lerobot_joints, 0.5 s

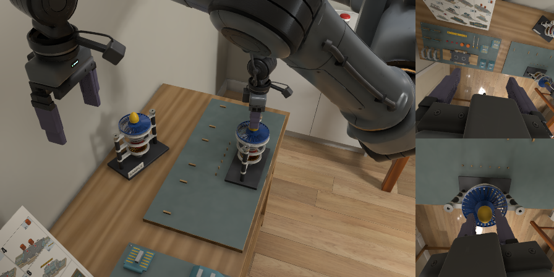R joints 80 45 -107 125 -74 -20 155, 329 -193 235, 0 0 -100, 22 -98 0, 40. L joints 143 30 -145 75 -84 47 115, 541 374 625, 0 0 -100, 0 -100 0, 94. Torso joints 775. Base. Camera 180 779 1042, 22 -70 -68, -95 -32 3
{"right_j1.pos": 79.9, "right_j2.pos": 44.7, "right_j3.pos": -107.2, "right_j4.pos": 124.6, "right_j5.pos": -73.6, "right_j6.pos": -19.5, "right_j7.pos": 155.4, "right_grip.pos": 42, "left_j1.pos": 143.0, "left_j2.pos": 30.1, "left_j3.pos": -145.0, "left_j4.pos": 74.6, "left_j5.pos": -83.9, "left_j6.pos": 47.4, "left_j7.pos": 114.8, "left_grip.pos": 100, "t1.pos": 774.9, "forward.pos": 0.0, "left.pos": 0.0, "turn_left.pos": 0.0}

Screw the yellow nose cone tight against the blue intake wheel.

{"right_j1.pos": 92.8, "right_j2.pos": 44.5, "right_j3.pos": -111.3, "right_j4.pos": 131.1, "right_j5.pos": -73.9, "right_j6.pos": -11.0, "right_j7.pos": 161.9, "right_grip.pos": 42, "left_j1.pos": 142.9, "left_j2.pos": 30.2, "left_j3.pos": -144.9, "left_j4.pos": 74.8, "left_j5.pos": -83.8, "left_j6.pos": 47.3, "left_j7.pos": 114.9, "left_grip.pos": 100, "t1.pos": 775.7, "forward.pos": 0.0, "left.pos": 0.0, "turn_left.pos": 0.0}
